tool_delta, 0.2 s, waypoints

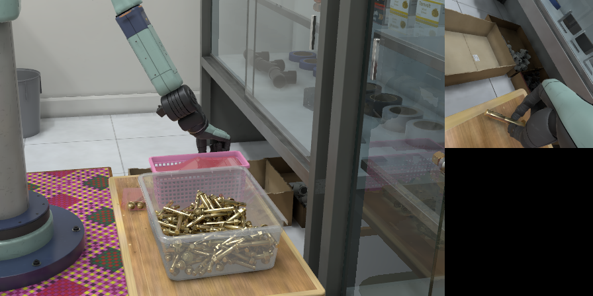R -14 674 1654, 10 99 -5, 67 -3 74, 0, tips 16 34 124, 18 53 126, 6 45 63, -10 42 56, -22 42 51. Camera 706, 1 35 94, 100 -2 0

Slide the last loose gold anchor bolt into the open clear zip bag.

R520456484491498512500t503518493i502481492m500500500r500499500l500500500
